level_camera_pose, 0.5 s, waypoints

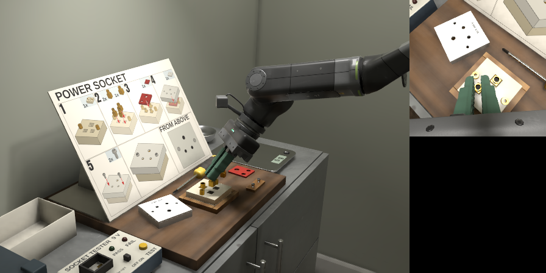R 23 450 934, -59 79 -14, -24 -1 97, 9. Camera 550, 0 36 93, 100 -1 0
R506613483441579486476499597009

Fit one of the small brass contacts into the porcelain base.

R505615483441580484474500597000
